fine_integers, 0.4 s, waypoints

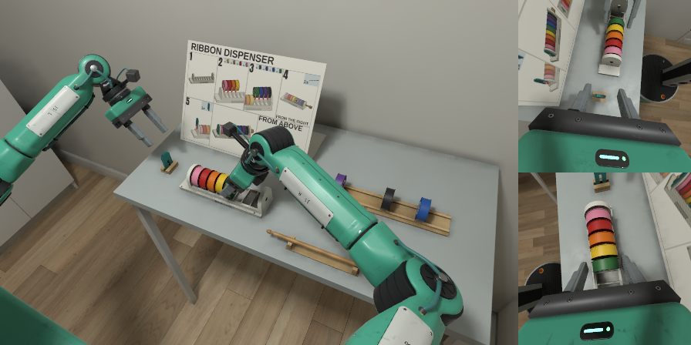R 597 105 61, 0 59 -81, 100 0 1, 65. L 613 342 133, 0 -60 -80, -100 0 0, 50. Base. Camera 150 -261 695, 58 37 -73, 45 -89 -9
59706,10513,6140,-18568,-18689,-6093,6526,61283,34210,13265,18510,-18555,6116,5026,0,0,0

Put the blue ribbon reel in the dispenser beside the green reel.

61387,4322,9618,-18572,-18698,-6060,7103,61274,34220,13267,18520,-18561,6106,5026,4,5,-2
